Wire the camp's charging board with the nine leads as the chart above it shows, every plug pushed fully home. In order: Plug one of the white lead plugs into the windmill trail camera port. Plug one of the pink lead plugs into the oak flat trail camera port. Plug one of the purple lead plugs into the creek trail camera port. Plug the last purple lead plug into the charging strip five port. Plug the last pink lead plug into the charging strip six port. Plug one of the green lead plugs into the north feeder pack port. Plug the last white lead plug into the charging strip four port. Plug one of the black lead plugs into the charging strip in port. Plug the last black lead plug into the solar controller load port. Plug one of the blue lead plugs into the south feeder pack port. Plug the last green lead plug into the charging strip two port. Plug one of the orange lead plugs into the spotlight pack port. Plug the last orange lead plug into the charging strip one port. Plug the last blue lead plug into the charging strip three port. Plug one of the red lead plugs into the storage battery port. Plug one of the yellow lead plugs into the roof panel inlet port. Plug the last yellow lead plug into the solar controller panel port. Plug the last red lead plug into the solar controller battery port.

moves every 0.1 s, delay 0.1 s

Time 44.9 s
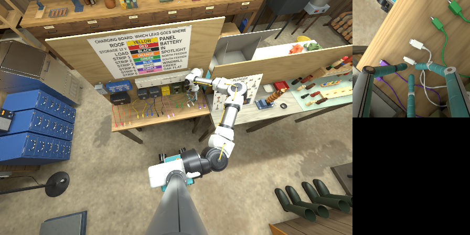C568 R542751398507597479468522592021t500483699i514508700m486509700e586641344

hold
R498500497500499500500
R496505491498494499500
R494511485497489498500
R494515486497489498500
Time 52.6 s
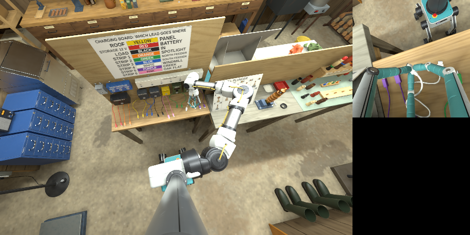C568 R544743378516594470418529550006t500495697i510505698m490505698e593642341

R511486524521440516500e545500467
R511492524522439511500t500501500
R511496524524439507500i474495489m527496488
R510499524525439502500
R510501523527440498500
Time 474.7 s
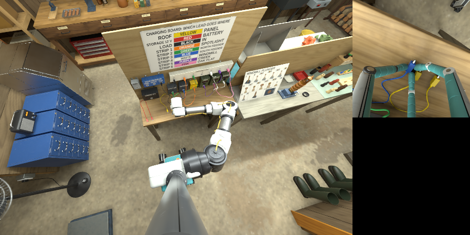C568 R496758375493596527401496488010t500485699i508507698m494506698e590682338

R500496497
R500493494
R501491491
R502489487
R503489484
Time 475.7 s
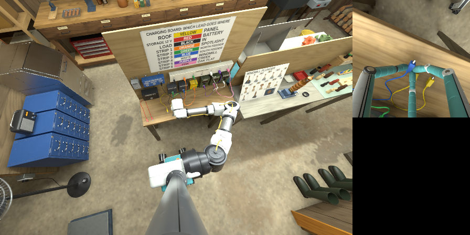C568 R498754369493596527401496488008t500485699i506507698m495506698e593681337

R503498495500498499500
R508497490500495499500
R518495484500488500500
R529494480500481500500
R542494479499472500500
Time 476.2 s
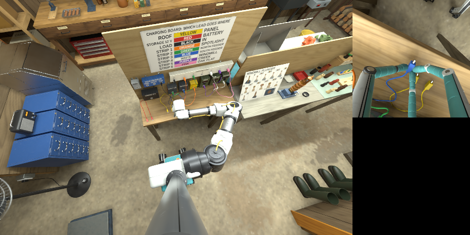C568 R502753366491596526403497477008t500485699i506507698m495506698e599679334

R553495481499464499500
R561496487499457499500
R566496494499452500500
R567497502500449500500
R565497509500447500500
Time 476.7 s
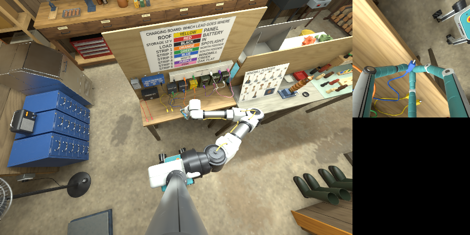C568 R522753361481597517426497433008t500485699i506507698m495506698e618670319

R563499515500446500500
R561499521500445500500
R558500525500446501500
R555500528500446501500e499492503
R549501530500449501500
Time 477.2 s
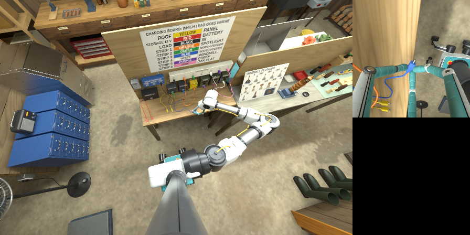C568 R547753368474597499490497401008t500485699i506507698m496506698e629661305

R543503531500453501500
R534503528500461501500
R525504523500470500500
R519503519500476500500e488514515
R512503514501483500500e490527509
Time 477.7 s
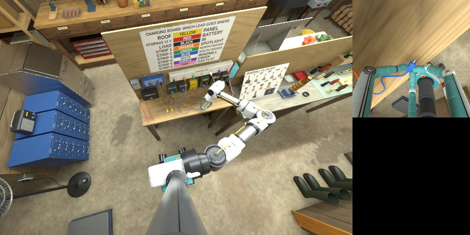C568 R562755378477596485545496411008t500485699i506507698m496506698e625661311

R508503508e494536500
Re497531496
R503500500500498499500
hold
hold
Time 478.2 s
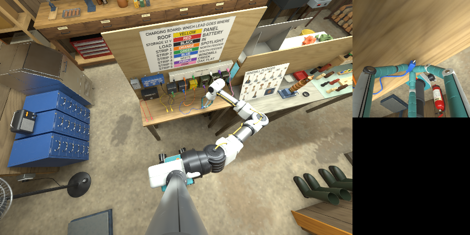C568 R566756381479596482555497417008t500485699i506507698m496506698e622671312

hold
hold
R499502499501502500500
R498505500501504500500
R498505500
R499504500t500508498i495495498m505495498
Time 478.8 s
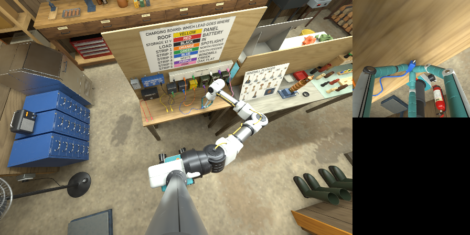C568 R566757381479596483554497416008t500485699i506507698m496506698e622672312

R499502499500501500500t500503499i498498499m502498499
Rt500499500i501500500m499500500
Rt500499500i501501500m499501500
Rt500498500i502501500m498501500
Rt500498500i502501500m497501500
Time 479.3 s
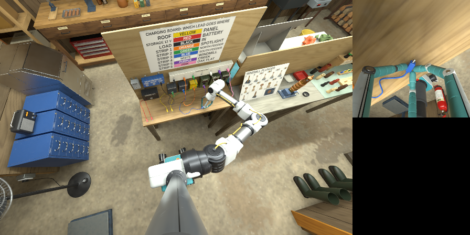C568 R565758381479596483553497415012t500483699i508508698m495507698e622673312

Rt500494500i507503501m492503501
Ri508503501m490503501
Rt500498500i507502501m491503501
Ri505501501
R499498499m497500501
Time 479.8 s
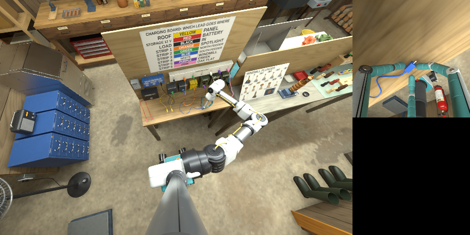C568 R565758381479596483553497415028t500478699i516511699m484511699e622673312

R499495499
R499491499500501499500i501500500
R498486498501505497500
R497482497502509494500t500502500i498498500m502499500
R494479496504517488500t500503500i496497499m504498499
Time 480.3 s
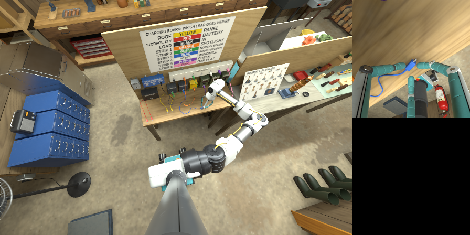C568 R565756381480597484550496414030t500479699i518511699m482510700e622672312

R491479495508525481500t500507498i490494497m510495497
R487483493513534475500t500501500i499499500m501499500
R483487491519541471500t500504499i495498499m505497499
R481491491524546471500t500499501i503502502m497501502
R480495491529547472500t500501500i498499500m502499500
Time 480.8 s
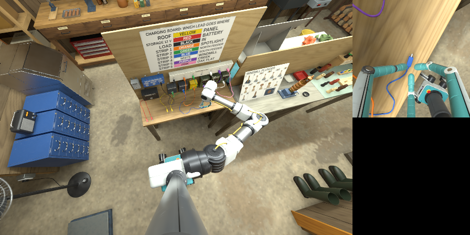C568 R563750380507600502511501401016t500484698i512507698m488507698e622671312

R481500492534546475500t500499501i503501501m497502501
R482503492536543478500e465536525
R484505492535536483500
R486506493532529487500e469526518
R488507494529524490500e471502525
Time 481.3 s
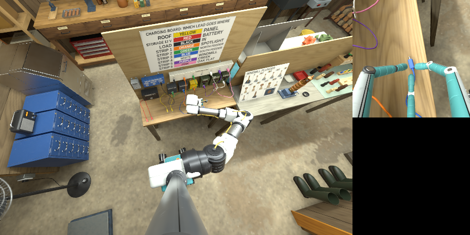C568 R560750379546584528463547420020t500484699i514508699m486508699e611684321

R489508495528522491500e469477536
R490508495529521492500e461458546
R492507496528519492500e457454546
R496505496524515494500e458460538
R499503497517510496500e470471525
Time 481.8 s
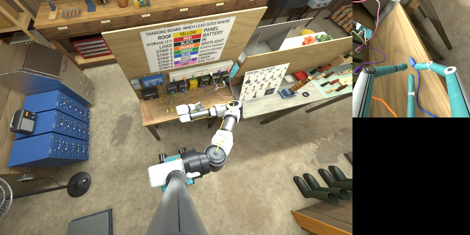C568 R557752378566562542452578461020t500484699i514508699m486508699e593675339

R501500498510506498500
hold
hold
hold
hold
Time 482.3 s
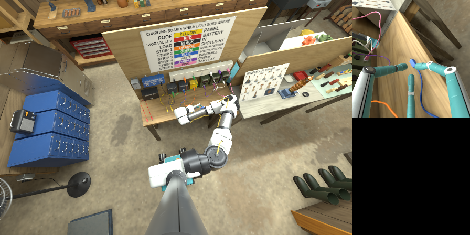C568 R557752378570557544452582470020t500484699i514508699m486508699e589671342

R505502502499503500500
R512504506499505501500
R517506509499507501500
R518507510499507502500
R513510507
R507512503500503501500
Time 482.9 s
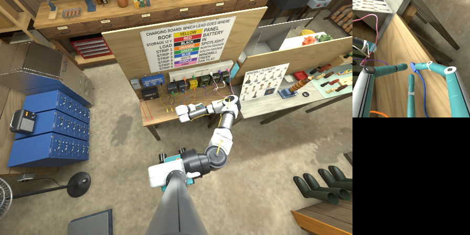C568 R563755381572558538448581473020t500484699i514508699m486508699e591671341

R502512500
R500509499
hold
hold
Ri500502501
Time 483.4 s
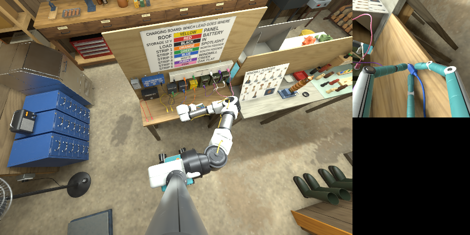C568 R564759382572559536448581474019t500484699i514507699m486507699e591672341

Rt500502500i498501501m502501501
Ri497500500m502500500
Rt500509497i489496496m510496497
Rt500516494i481491492m519491492
Rt500518493i477489490m523488490
Rm523489490
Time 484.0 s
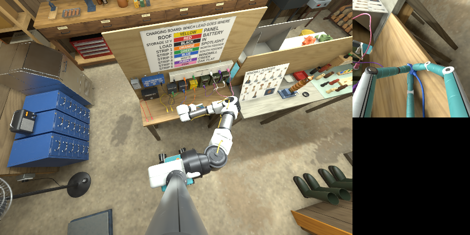C568 R564759382572559536447581474007t500493696i510504698m489504698e590673341

Rt500511496i477490490
R499497499t500510497i478490491m522491491
R499494499
R499491499i477490490m523491490
R499488499t500510496e501492501
R499488499
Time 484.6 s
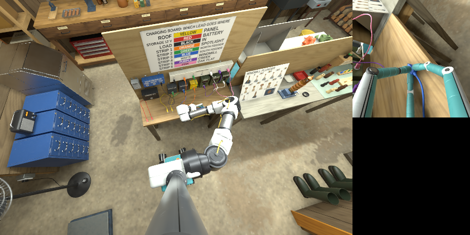C568 R564758382572559536447581474006t500494697i510503698m490503698e591672341

R499489499
R500491498
R500492499
R500494499i476491490
hold
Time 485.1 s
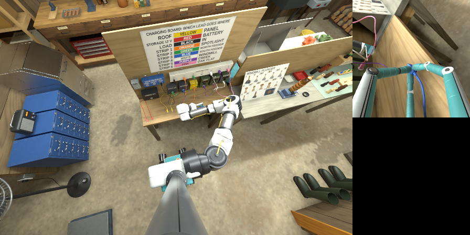C568 R564755382572559536447581474005t500494696i510503698m490504698e591669341

R499497499
Rt500509497m524492490
hold
hold
R501493499498496501500
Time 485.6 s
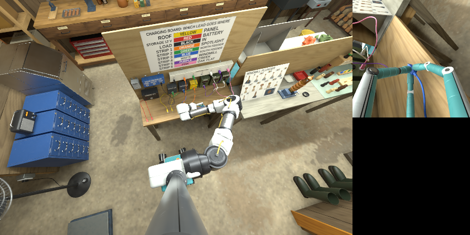C568 R564754382572559536447581474005t500494696i510504698m490504698e591669341

R504487501497492503500i475492489
R509475504494484506500
R512464508492475509500
R513452514491466510500
R512443519491459510500m525492490
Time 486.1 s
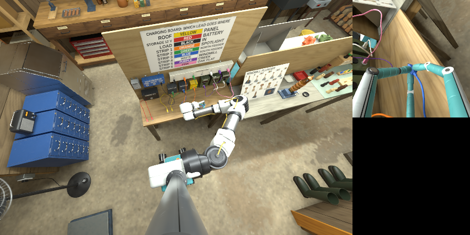C568 R566748384563565543448576461005t500494696i510504698m490504698e602663336

R509437524493454508500t500508497e574479419
R506435529497452505500
R503436532502453502500
R500440535507456501500i475492489m525492489
R496445536512460500500
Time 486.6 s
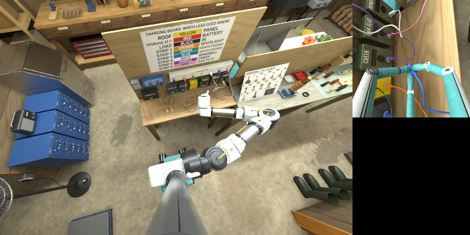C568 R566726396523575562474566430005t500494696i510504698m490504698e627654308

R494450536515465500500m526493489
R492457536517470499500i474492489
R491463535518476500500
R490473533517482501500i474493489
R491480528515487501500
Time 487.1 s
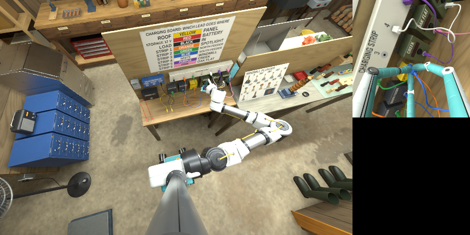C568 R562707412490562578506579438005t500495696i510504698m490505698e635654293

R493488521512492501500
R494492514509495501500
Rt500507498
R497497503
Ri474493489
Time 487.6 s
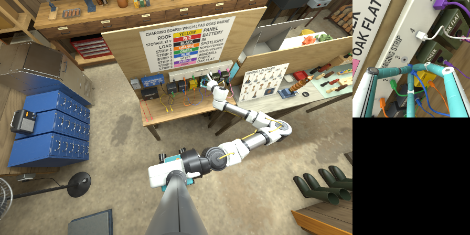C568 R559701421480549585512587452005t500495696i510504698m490505698e635655293

hold
hold
hold
R499498504500499500500t500506498
R498497510500499499500
R498497512
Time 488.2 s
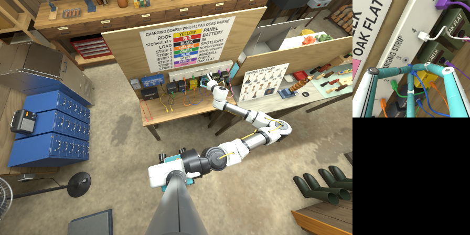C568 R558701422479548585512588453005t500495697i510504698m490505698e634655293

R497498511i474494489
R497499508
R497500505m526493489
R496501503
R496501502
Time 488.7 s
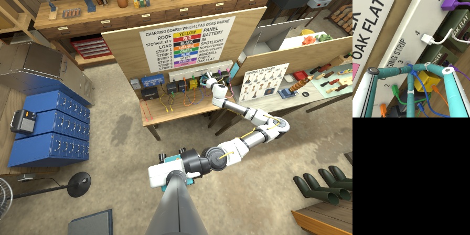C568 R558701426479549585513587453005t500495697i510505698m490505698e633654297

R497500501
R498499501
Rt500505498m526494489
hold
hold
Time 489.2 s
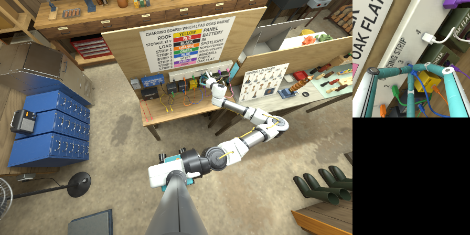C568 R557701427479549585513587453005t500495696i510505698m490505698e632654298

R499498500t500509497i467490484m533490485
R499498501i466489483m534489484
R499497503
R499497504i466490484m533489485
R498497504i467490484m532490485
R498498505
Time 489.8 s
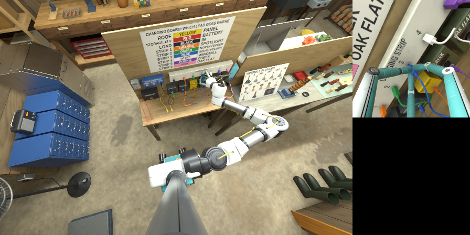C568 R557701428479549585513587453005t500496696i509505698m490505698e632654299

R498498505i467490484
R498499506
R497499506i467490484
R497499507500500500500i467490484
R497499508t500506498
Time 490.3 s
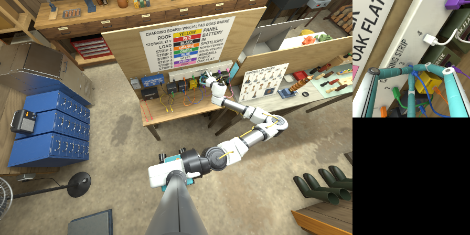C568 R557701430479549585513587453005t500498696i509506698m490507698e631654301

R497498508
Rt500505498
hold
Rt500504499m533487485
Ri466489484
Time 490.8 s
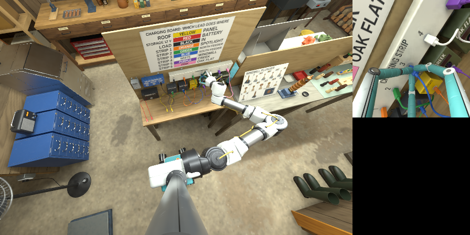C568 R556701431478549584513587453005t500498695i509507698m490508698e631654302

hold
hold
hold
R499500502t500503499i475491489m525491489
R499500500t500501500i491497497m509497497
R499500499t500499500i500501500m499500500
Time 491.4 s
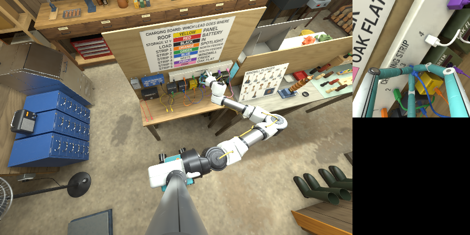C568 R556701431478549584513587453005t500497696i509507698m490507698e631654302

R499500498t500499500i501501500m499501500
R500500498t500498500i501501500m499501500
R500499497t500497500i501501500m499501500
R500495494t500492501i504503500m496503500
R500490490499500500500t500487502i505503501m494503501
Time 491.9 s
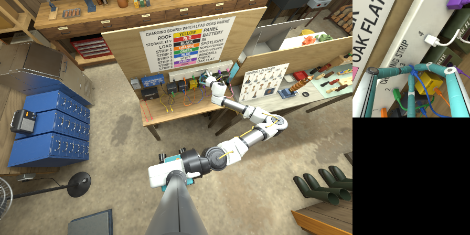C568 R557701429479549585513587453013t500493696i513509698m486509698e632654300

R498483482496503501500t500489503i504501501m496502501
R494478475491506502500m499500501
R487475467483513504500t500498501
R479475460475519505500m501499500
R469478455468527505500e475464542
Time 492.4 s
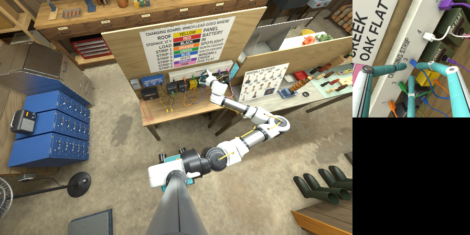C568 R555694422484557580505582443026t500481699i517510699m483510699e632653299

R463481453464533503500
R463484455466535500500
R467485459470534497500
R474488467477528496500
R481490476484521496500
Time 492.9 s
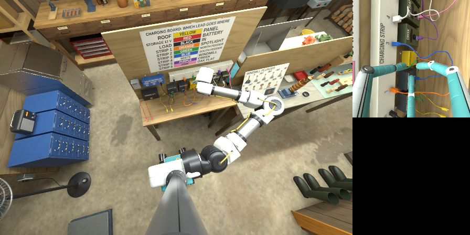C568 R545690403509586550471551419026t500481699i517510699m483510699e618637318

R489494486490513497500
R495496492495507499500
R498498496
hold
hold
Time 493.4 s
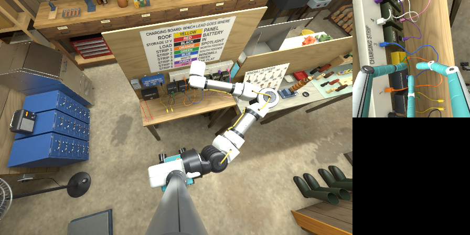C568 R542689398518591538460542419026t500481699i517510699m483510699e609630326

hold
B500504500
B501514500
B501528500
B501542500
B502553501
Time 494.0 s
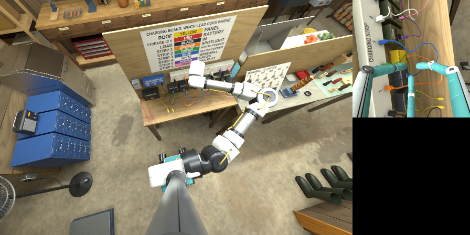C568 R539690397517591538460542418026t500481699i517510699m483510699e603629326

B502559501
B502559501
B502555501
B502548500
B502537500
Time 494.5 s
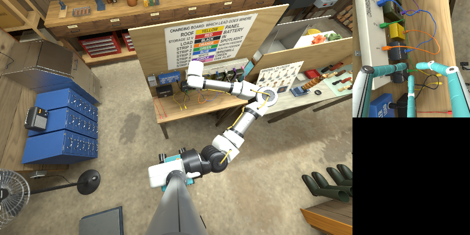C568 R541688398519590538461543419026t500481699i517510699m483510699e608629327

B501524500
B500511501
hold
hold
hold
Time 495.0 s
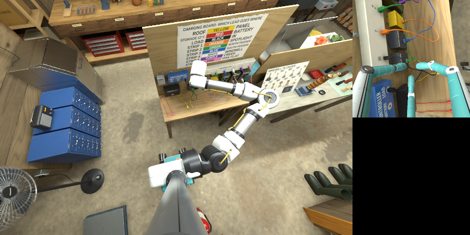C568 R545689399518591538460542419026t500481699i517510699m483510699e614630327

hold
hold
hold
hold
hold
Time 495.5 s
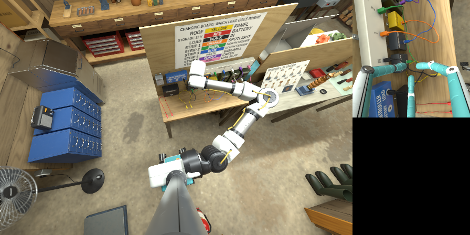C568 R542689398518591538460542418026t500481699i517510699m483510699e609630326

hold
hold
R494502495499502501500
R487506490498504503500
R475513483497508505500
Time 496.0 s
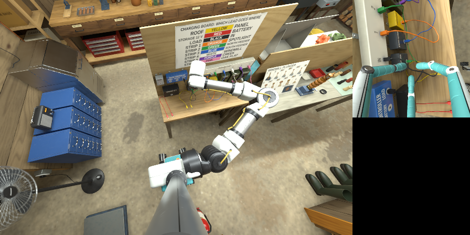C568 R541689397518591537459541419026t500481699i517510699m483510699e608629327

R464519476496511507500
R452525468494515509500
R445531463492518511500e475501520
R442536461491520511500e471503522
R443541462490520511500e471507522
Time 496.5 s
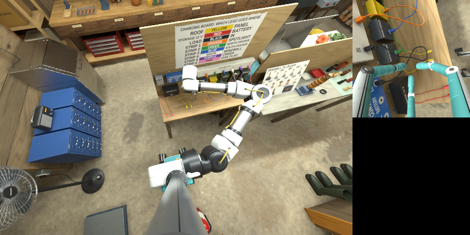C568 R527698388514595529443532424026t500481699i517510699m483510699e602630332

R447547465490519510500
R452552469491518509500
R457558473492517508500
R461563476492516507500e476531518
R464566479492515506500e478532516
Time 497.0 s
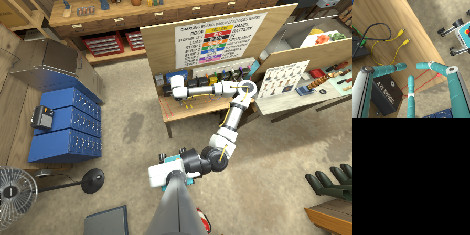C568 R507717374507599514422515439026t500481699i517510699m483510699e589635342

R466567480492514506500
R469562481493513505500
R472555483494511504500
R478542487496509503500
R484530490497506503500
